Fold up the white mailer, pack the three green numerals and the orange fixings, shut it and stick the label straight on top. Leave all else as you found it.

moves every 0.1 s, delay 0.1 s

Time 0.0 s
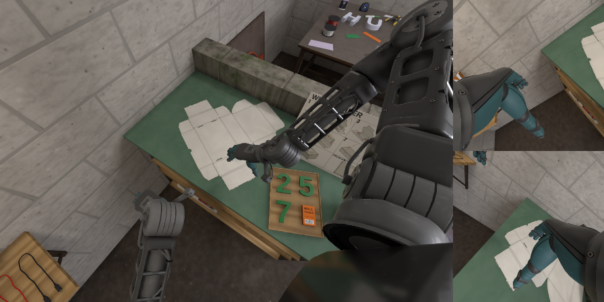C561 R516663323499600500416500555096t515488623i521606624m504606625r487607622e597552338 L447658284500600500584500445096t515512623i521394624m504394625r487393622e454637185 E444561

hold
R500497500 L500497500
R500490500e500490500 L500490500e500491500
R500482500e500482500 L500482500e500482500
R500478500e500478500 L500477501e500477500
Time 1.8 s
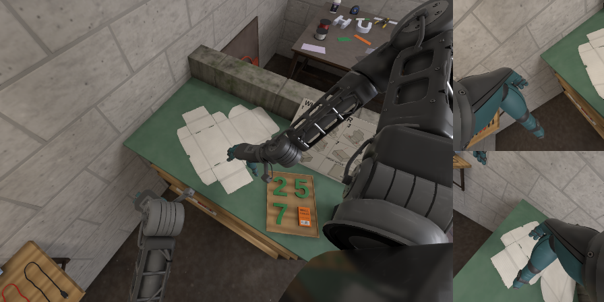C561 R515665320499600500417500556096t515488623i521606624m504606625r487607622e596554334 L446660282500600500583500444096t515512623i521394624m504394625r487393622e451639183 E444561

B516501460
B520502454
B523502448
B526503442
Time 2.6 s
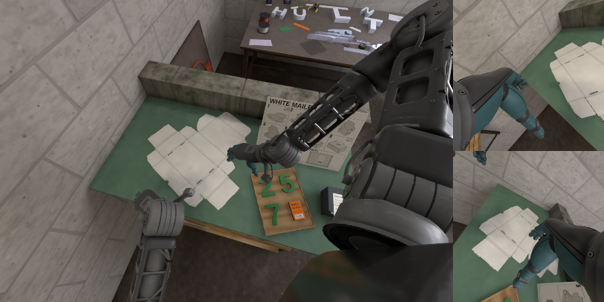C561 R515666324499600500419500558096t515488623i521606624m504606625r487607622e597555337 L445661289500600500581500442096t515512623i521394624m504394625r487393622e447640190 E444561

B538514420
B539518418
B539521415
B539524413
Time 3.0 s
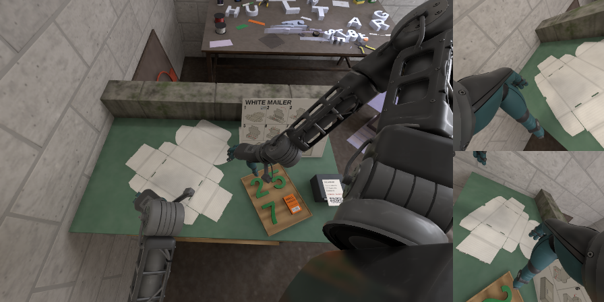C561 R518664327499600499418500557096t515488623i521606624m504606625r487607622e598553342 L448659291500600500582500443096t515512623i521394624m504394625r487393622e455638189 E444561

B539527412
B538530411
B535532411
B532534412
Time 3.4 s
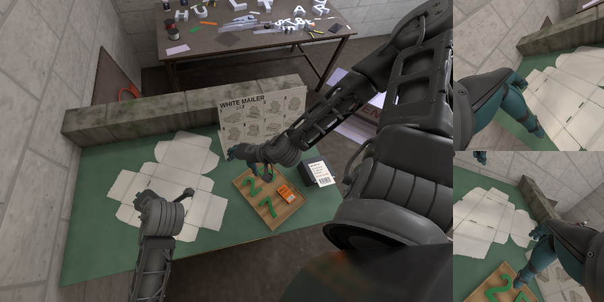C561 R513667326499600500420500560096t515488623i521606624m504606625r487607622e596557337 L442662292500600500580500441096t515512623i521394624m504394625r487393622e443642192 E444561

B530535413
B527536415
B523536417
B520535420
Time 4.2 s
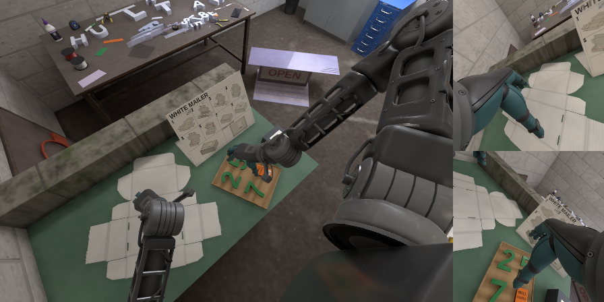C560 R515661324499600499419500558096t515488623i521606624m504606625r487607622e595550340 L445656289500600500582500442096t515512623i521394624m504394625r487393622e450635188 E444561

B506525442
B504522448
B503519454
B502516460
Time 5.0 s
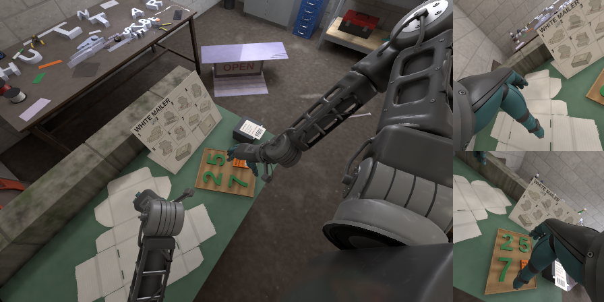C561 R514658327499600500417500556096t515488623i521606624m504606625r487607622e596548341 L445653289500600500583500445096t515512623i521394624m504394625r487393622e451633189 E444561

hold
hold
hold
hold
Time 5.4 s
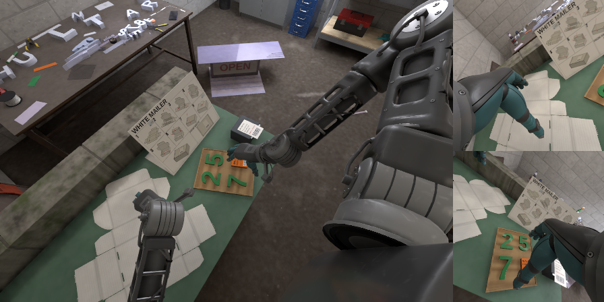C561 R514659327499600500416500555096t515488623i521606624m504606625r487607622e595548343 L445654289500600500584500446096t515512623i521394624m504394625r487393622e452633189 E444561

hold
E502500
E517502
E546505
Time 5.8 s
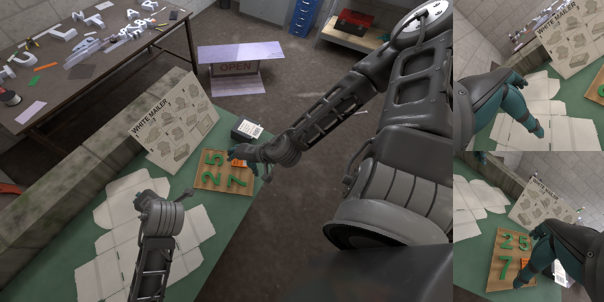C561 R514659327499600500416500555096t515488623i521606624m504606625r487607622e595548343 L445654289500600500584500446096t515512623i521394624m504394625r487393622e452633189 E444561

E581508
E612511
E631513
E635513
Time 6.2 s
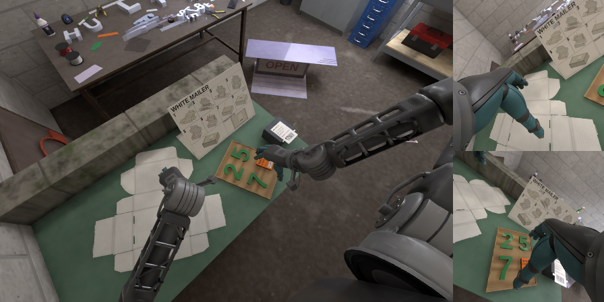C562 R538668318499600500433500574096t515488623i521606624m504606625r487607622e620557313 L462663299500600500567500426096t515512623i521394624m504394625r487393622e442642201 E467563

E623512
E596510
E560506
hold
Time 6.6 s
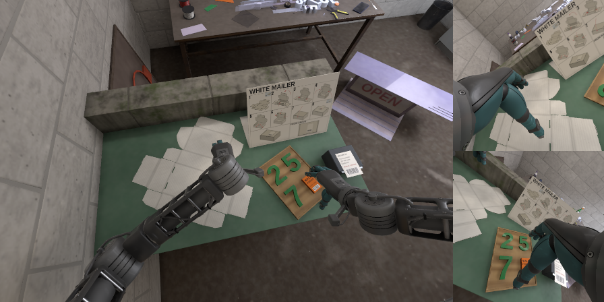C565 R576667289499600500480500598096t515488623i521606624m504606625r487607622e644557242 L500663311500600500520500402096t515512623i521394624m504394625r487393622e434642236 E493566

hold
hold
hold
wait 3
Rt518509502i501507497m500503500r500501500
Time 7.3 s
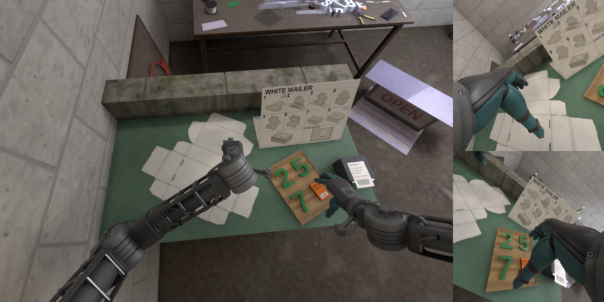C566 R579662282499600500490500600096t515488623i521606624m504606625r487607622e642551229 L506657311500600500510500401096t515512623i521394624m504394625r487393622e433636244 E495566

Rt548539497i502520490m500516497r499508497
Rt558569479i504529482m500529491r498521491
Rt535586459i505530476m500536482r497525486
Rt496576457m501528481r496525482
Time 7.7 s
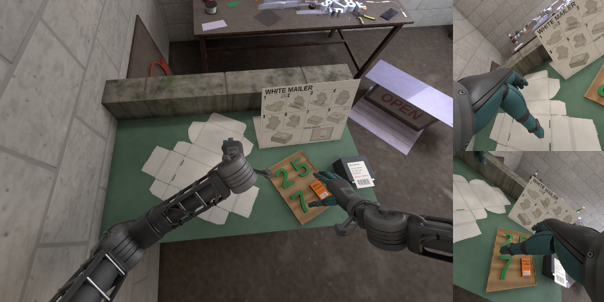C566 R579662282499600500490500600076t574540612i524630611m504631619r486623616e642551229 L506657311500600500510500401096t515512623i521394624m504394625r487393622e433636244 E495566

Rt480546472m501514489r497516487
Rt484519490i500503496m500505495r499506495
Rt491504500i501498502m500493506r500498501
Rt493494509i502492508m500452522r501471518
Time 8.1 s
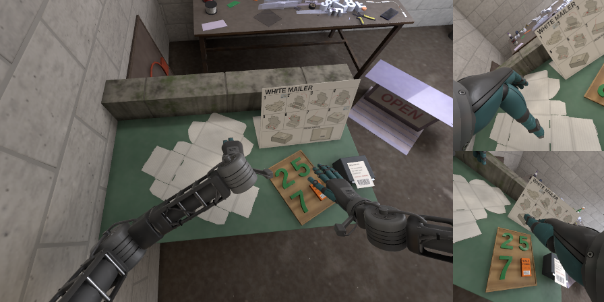C566 R579662282499600500490500600029t560600577i526639603m504649606r483640602e642551229 L506657311500600500510500401096t515512623i521394624m504394625r487393622e433636244 E495566

Rt488487514i503483513m500404503r505420511
Rt481482514i502477514m501404454r507403469
Rt479485508i501484509m502446441r505434443
Rt486491504i500494503m501488461r502480451
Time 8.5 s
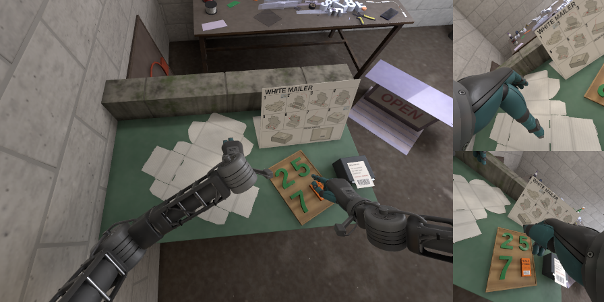C566 R579662282499600500490500600000t538583594i529612622m506540577r490537581e642551229 L506657311500600500510500401096t515512623i521394624m504394625r487393622e433636244 E495566

Rt495497500i500498500
Rt499498501i500501499m500500495r500501493
Rt500498501i500500499r500501497
Rt500498500i501503498 Lt517491502i501493497m500497500
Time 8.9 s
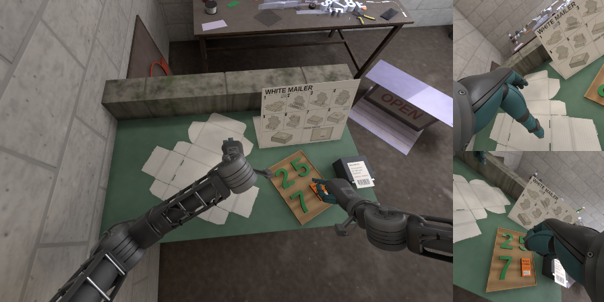C566 R579662282499600500490500600000t533579595i528607624m506540564r490538559e642551229 L506657311500600500510500401096t515512623i521394624m504394625r487393622e433636244 E495566

Lt548461497i502480490m500484497r499493498
Lt558432479i504471482m500471491r498479491
Ri500504498 Lt535414459i505470476m500463482r497474486
Ri500504498 Lt497424456m500472481r496474481
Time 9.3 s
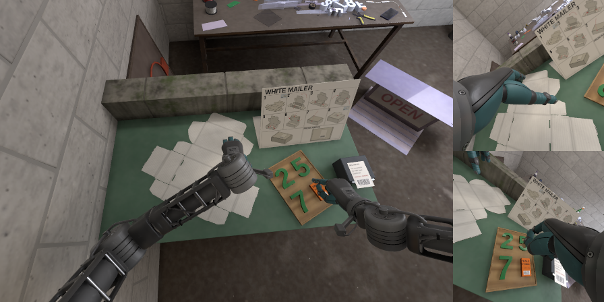C566 R579662282499600500490500600000t533578594i529606624m506540564r490538559e642551229 L506657311500600500510500401066t578445604i525366607m504362616r485373613e433636244 E495566

Lt481453471
Lt485479487i500497496r499494495
Lt491495499i501502502m501507507r500501502
Lt493506509i502508508m501547524r501523515
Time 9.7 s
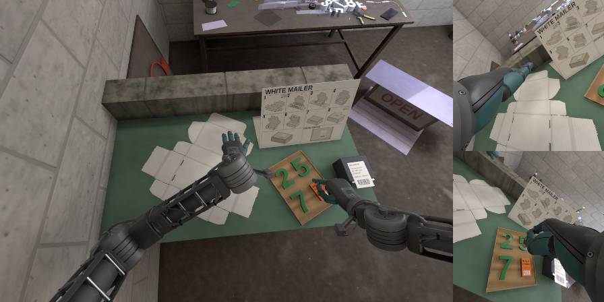C566 R579662282499600500490500600000t533578594i528606624m506540564r490538559e642551229 L506657311500600500510500401028t560399575i526361603m504350605r483359602e433636244 E495566

Lt488514516i503517513m501596505r504577514
Lt481519515i502523514m501597456r507598474
Lt480514508i501516509m501555438r506570442
Lt486506502i500506503r503524448
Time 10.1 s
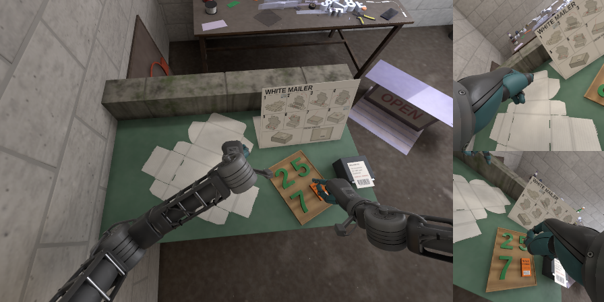C566 R579662282499600500490500600000t533578594i528606624m506540564r490538559e642551229 L506657311500600500510500401000t539417593i529388622m505460578r490462583e433636244 E495566

Lt495503500i500502500m500500487
Lt499504502i500499499m500500496r500499493
Lt499501500i500499499
L498501502t499501500i501498498m500500499
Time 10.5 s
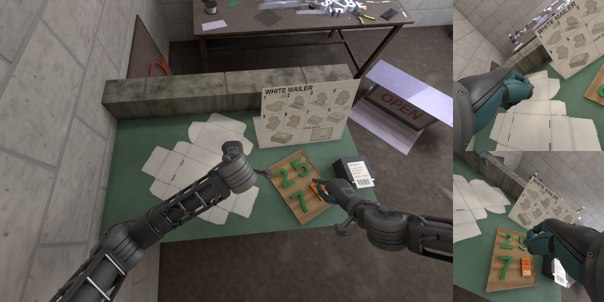C566 R579662282499600500490500600000t533578594i528606624m506540564r490538559e642551229 L506657311500600500510500401000t533421594i528393624m506460564r490462559e433636244 E495566

L494505506498502501500t500501500i501497498
L488510512496505501500i501497498e497501498
L482515519495507502500t500501500i500496497e496502495
L474521524494508502500i500496497e494503495
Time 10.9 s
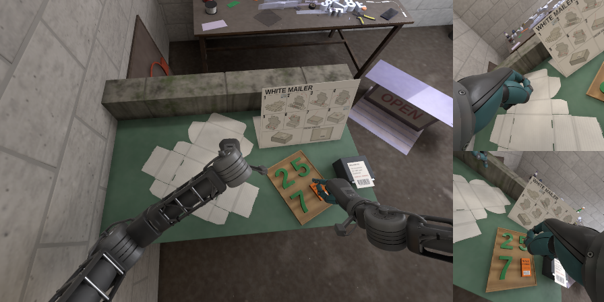C566 R579662282499600500490500600000t533578594i528606624m506540564r490538559e642551228 L502661316498600495504495400000t533422594i528394624m506460564r490462559e431636243 E495566

L466525528493510501500i500496497e491502495
L458529530493511500500i501496497e488503493
L451531532495512498500i501496497e487502492
L443533531497512497500i501496497e487503490
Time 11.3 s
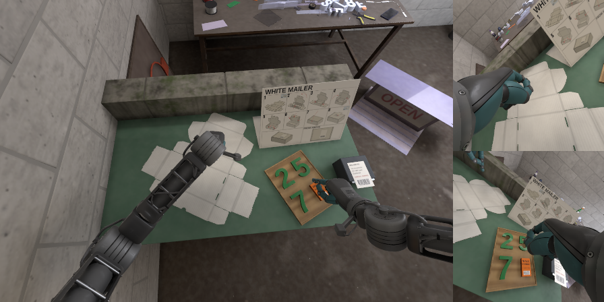C566 R579662282499600500490500600000t533578594i528606624m506540564r490538559e642551229 L485672328496599486489485402000t533422594i528394624m506460564r490462559e427637241 E495566

L436533529499511496500i500496497e486502490
L432534526501510496500i500496497e486502490
L429533523504508496500i500496497e486502490
L427530519506506496500i501496497e486502489
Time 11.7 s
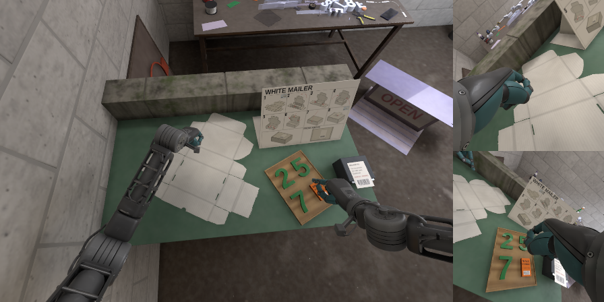C566 R579662282499600500490500600000t533578594i528606624m506540564r490538559e642551228 L461684338500599485475486404000t533422594i528394624m506460564r490462559e423638238 E495566

L428528513507504497500i501496497e487502489
L432525509508502499500i501496497e488501490
L439522505508500501500i500496497e490501491
L447517502508499501500i500496497e492501492
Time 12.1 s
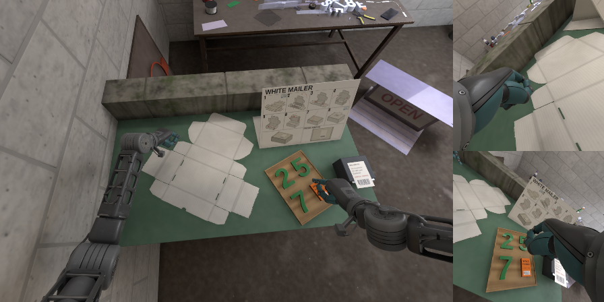C566 R579662282499600500490500600000t533578594i528606624m506540564r490538559e642551228 L429696343503600496470497405000t533422594i528394624m506460564r490462559e417638234 E495566

L458513500506499501500i500496497e494501493
L470509499504499501500i501496497e496501495
L484505500502499501500i501496497
Li501496497
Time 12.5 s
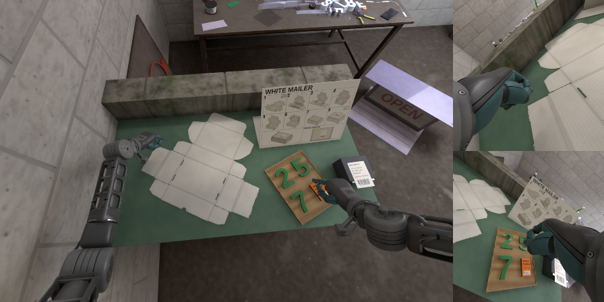C566 R579662282499600500490500600000t533578594i528606624m506540564r490538559e642551229 L416700343502600503471503404000t533422594i528394624m506460564r490462559e415638232 E495566

Li501496497
L500499500i500496497
Li500496497
R496505502500498500500 Li500496497
R482518509500493500500 Li501496497
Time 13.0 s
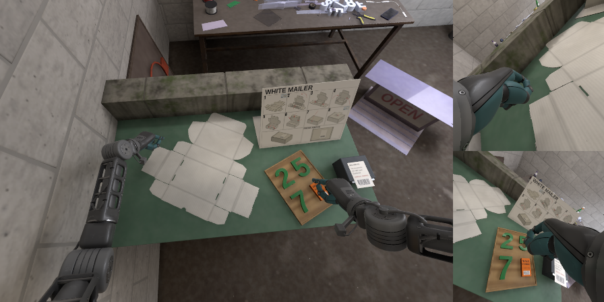C566 R579662282499600500489500599000t533578594i528606624m506540564r490538559e642552229 L416700343501600503471503404000t533422594i528394624m506460564r490462559e415638232 E495566

R469531515501488500500 Li501497497
R463537518501486500500 L499500500
R464538519501486500500 Li500501499
R464537519501485500500e480578490 Li500498499
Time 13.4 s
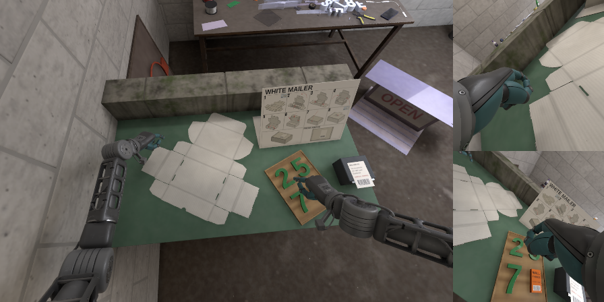C566 R565676289499600501472499596000t533578594i528606624m506540564r490538559e642588221 L416700343501600503471503404000t533422594i529392622m506460564r490462559e415638232 E495566

R463537519501485501500e476562503
R463537519501485501500
R464537519501485500500
R464536519502485500500
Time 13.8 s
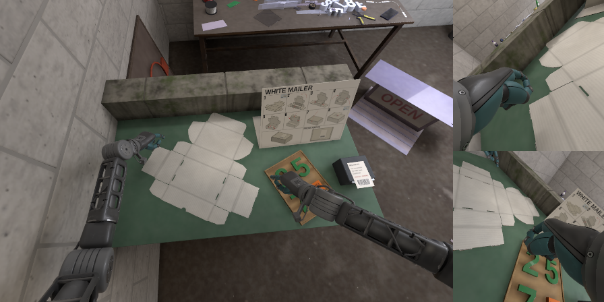C566 R550692297499600501452498588000t533578594i528606624m506540564r490538559e631612224 L416700343501600503471503404000t533422594i529390621m506460564r490462559e415638232 E495566

R469532517502487500500
R481519509
hold
hold
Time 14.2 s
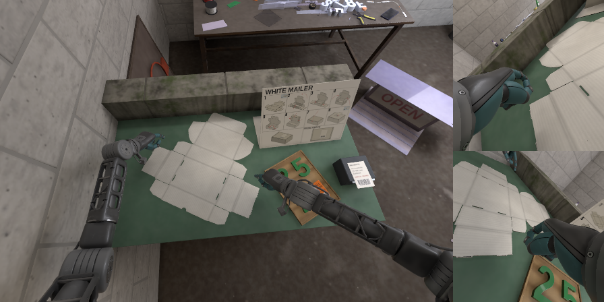C566 R541700302498600503442497582000t533578594i528606624m506540564r490538559e624620229 L416700343501600503471503404000t533422594i529390621m506460564r490462559e415638232 E495566

hold
hold
R499513499 L498513498
R497526498 L497526497501500501500
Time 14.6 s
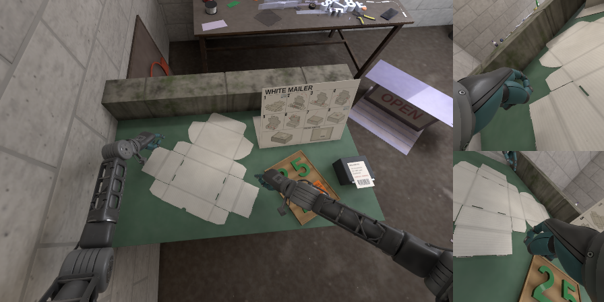C566 R541702302498600503442497582000t533578594i528606624m506540564r490538559e623621229 L416702343501600503471503404000t533422594i529390621m506460564r490462559e415638232 E495566

R495534496500499501500 L496534495
R495530497 L496531496
R497519498 L498519498
R499507499 L500507500
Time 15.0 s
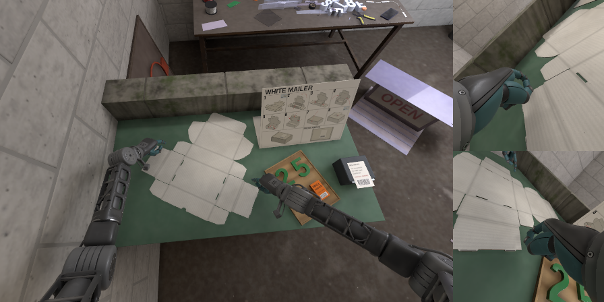C566 R539714300497600503442496581000t533578594i528606624m506540564r490538559e618626228 L414714342501600504471504404000t533422594i529390621m506460564r490462559e416638234 E495566

hold
hold
R500501500
R500503500 L499502499
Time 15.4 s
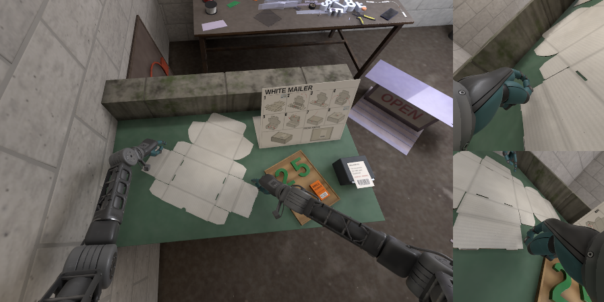C566 R539714300497600503442496581000t533578594i528606624m506540564r490538559e618626228 L414714342501600504471504404000t533422594i529390621m506460564r490462559e416638234 E495566

R500505500 L500505500
R500505500 L500506500
R499506500 L500506500
R499506500 L500506500
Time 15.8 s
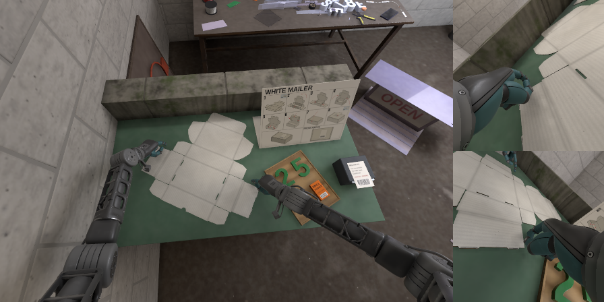C566 R539716300497600503442496581000t533578594i528606624m506540564r490538559e617627228 L414716342500600504471504404000t533422594i529390621m506460564r490462559e417638235 E495566

R500506500 L500506500
R501506500 L500506500
R500499500i501504497 L500499500
R500498499i500504497
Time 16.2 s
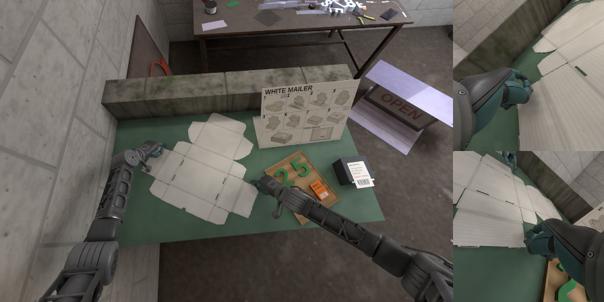C566 R539717300497600504442495581000t533578594i529607624m506540564r490538559e617628227 L414718342501600504471504404000t533422594i529390621m506460564r490462559e417637235 E495566

Ri500504496
Ri500504497
Ri501503497
Ri500501499
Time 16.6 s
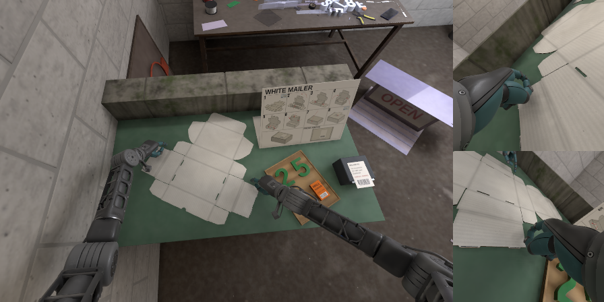C566 R539717300497600503442496581000t533578594i529611621m506540564r490538559e617628227 L414717342501600504471504404000t533422594i529390621m506460564r490462559e417638235 E495566

hold
R501501500499500499500i500499501 L500501500
R501502500 L500502500499500499500
R500503500 L500503500
R500503500
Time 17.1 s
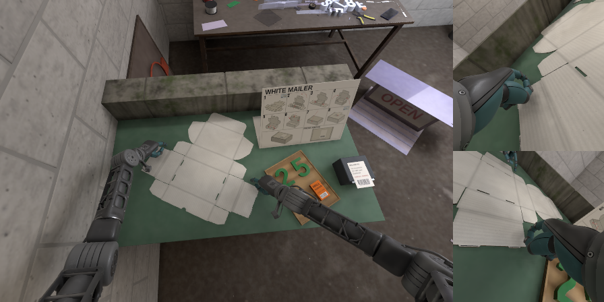C566 R539717300498600502442497581000t533578594i529610621m506540564r490538559e616628228 L414718342501600503471503404000t533422594i529390621m506460564r490462559e417637236 E495566

R500503500 L500502500
R500502499 L500503499
R499502498 L500503498
R498502496 L499503496i500501500
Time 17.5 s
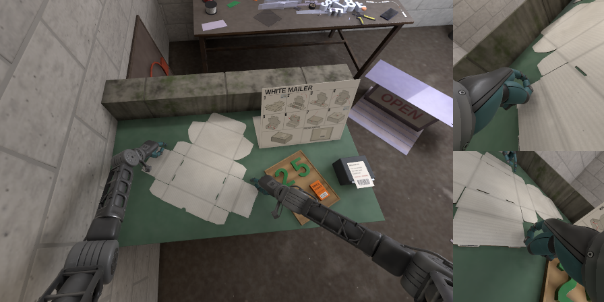C566 R539718300498600503442496581000t533578594i529610621m506540564r490538559e616628228 L414718342502600503472504404000t533422594i529389621m506460564r490462559e417637236 E495566

R497502493 L497502493
R497502491 L496502490i500502501
R498502491 L496503486
R500502494i501497501 L496503484i500503502
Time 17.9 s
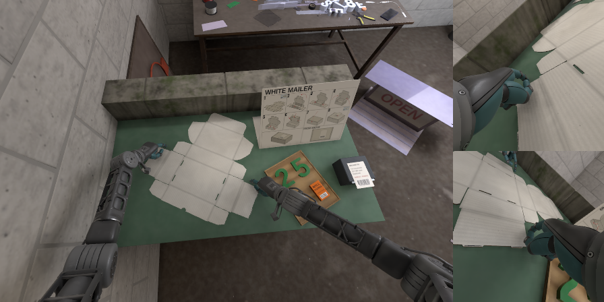C566 R538718298498600503442496581000t533578594i528612621m506540564r490538559e616629226 L413719339502600504471504404000t533422594i529387620m506460564r490462559e416639232 E495566

R502502496 L497503483i500505502
R504503497 L497503483
R505503497i500496501 L498503482i499507503
R506502498 L498503479
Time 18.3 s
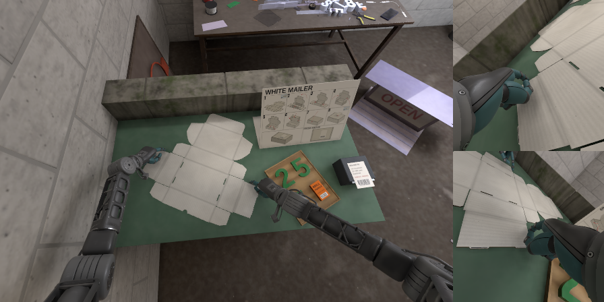C566 R539718298498600503442496581000t533578594i530612620m506540564r490538559e617628225 L412719333502600504472504404000t533422594i529387620m506460564r490462559e414641225 E495566

R506502498i499495502 L498504477
R506502498i499495502 L497504475
R506503498 L497504473i500506502
R506503498i498494502 L498504470
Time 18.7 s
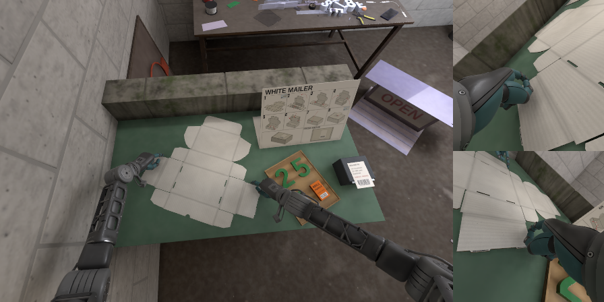C566 R541718298497600503442496581000t533578594i530611621m506540564r490538559e618627225 L411719325502600504472505404000t533422594i528387621m506460564r490462559e412643215 E495566

R506503498 L499504469
R507503498 L499503469i500508502
R507503498 L499503469
R506503498i497494503 L499504468i500508503
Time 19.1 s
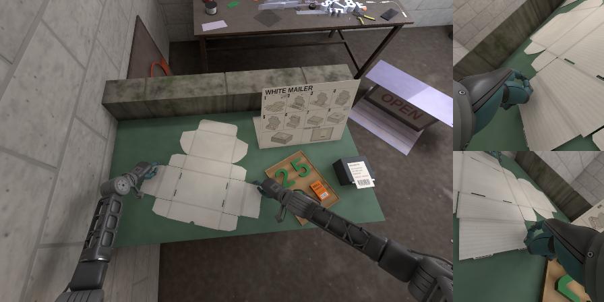C566 R542718298497600503442496581000t533578594i530611621m506540564r490538559e619627225 L410719315502600504472505404000t533422594i528388621m506460564r490462559e411643206 E495566

R506503498 L499504468i500507503
R506503497 L500504468
L501504469i500509503
R504503497 L501504470
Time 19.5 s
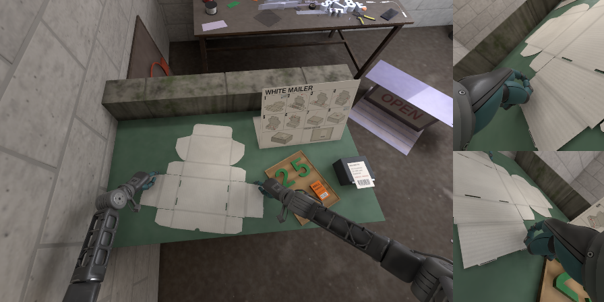C566 R544718297497600503442496581000t533578594i529611621m506540564r490538559e620626225 L410719302501600505471505404000t533422594i529389621m506460564r490462559e409642192 E495566

R504503498i498494502 L501504471
R504503497 L501504472
L501504474i500508502
R503503497i498494502 L501504476
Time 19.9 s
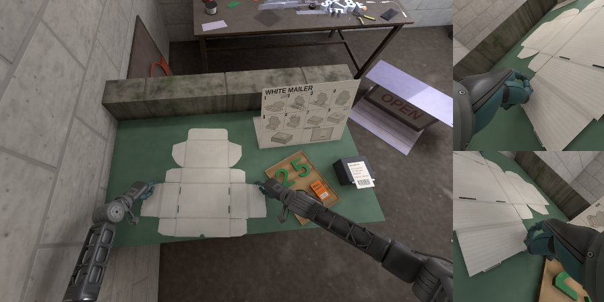C566 R544718297497600503442496581000t533578594i529611621m506540564r490538559e620625225 L410719292502600505472505404000t533422594i529390621m506460564r490462559e408640183 E495566

L502504479
R503503497i498493502 L502504481
L502504484
Ri499493502 L502504487
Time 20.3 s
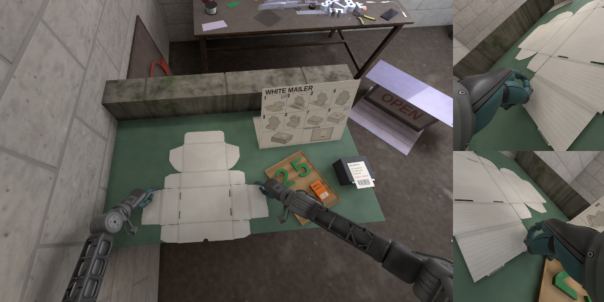C566 R544718297497600503442496581000t533578594i528610621m506540564r490538559e620625225 L410718286502600505472505404000t533422594i529391621m506460564r490462559e408639178 E495566

L501504491i500507502
L501503493
hold
hold
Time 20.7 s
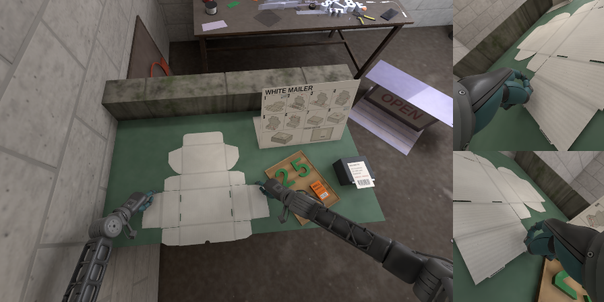C566 R544718297497600503442496581000t533578594i528610621m506540564r490538559e620625224 L411718283502600504471505404000t533422594i529391621m506460564r490462559e408638175 E495566

R502503497
Ri500493502
R500499497 L500500497
R496489496i500494502 L499491499
R490480492i500495502 L501483503498502501500i500504502
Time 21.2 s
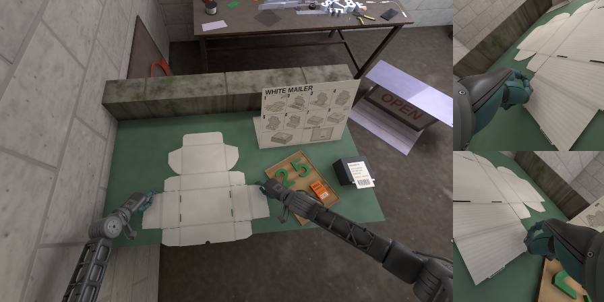C566 R544717297498600503442496581000t533578594i528606622m506540564r490538559e621625224 L411718282502600504471504404000t533422594i529394622m506460564r490462559e407637175 E495566

R485479484501498500500i500502500 L507480508499505501500i500498500
R481484474502496501500i500505498 L516483511499508501500i500494499
R478490462502495502500i500505498 L526487512498511501500i500495498
R476492456502495502500 L532490514498513501500
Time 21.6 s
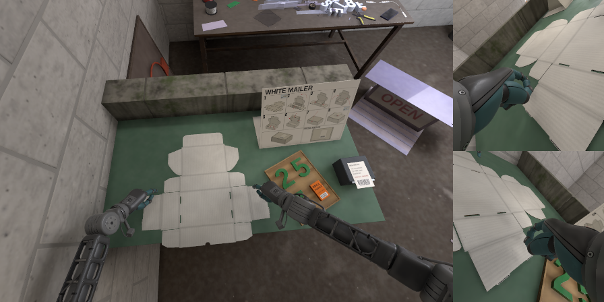C566 R538710288497600504439495579000t533578594i528607622m506540564r490538559e622624219 L415711285500600502464502407000t533422594i529392623m506460564r490462559e405637178 E495566

R475493454503494503500 L535491516499514500500i500498499
R474495453503494503500 L536493515499514500500
R474497454503494503500 L536495516498514501500e504507526
R472499455503495504500 L535497516498515501500e506508528
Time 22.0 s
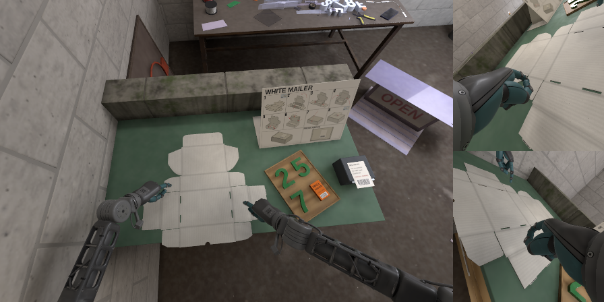C566 R527707270493599508433489574000t533578594i528609621m506540564r490538559e620626206 L430707292500600500446499416000t533422594i529390621m506460564r490462559e405640188 E495566

R472503456504495504500 L534499516498515501500
R470506455504495504500 L533501515498515502500
R470508456504496504500 L533501515498514502500
R471509458503496504500 L532503515498514502500
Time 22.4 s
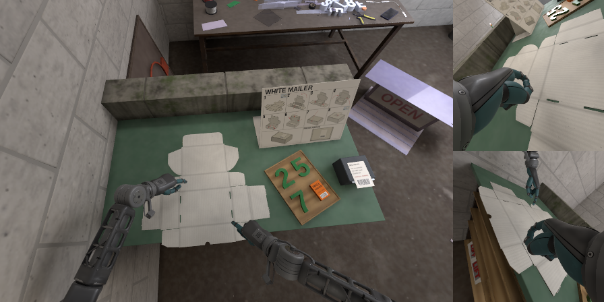C566 R515708252487598513429482568000t533578594i528609621m506540564r490538559e613629191 L443707298496600497429495430000t533422594i529390621m506460564r490462559e408642200 E495566

R473511461503496504500 L530504514498513502500
R477514467503496504500e476502470 L526506513498512502500
R483520476e476503476 L521508510498510501500
R490526486501499502500e476505483 L515511507499507501500
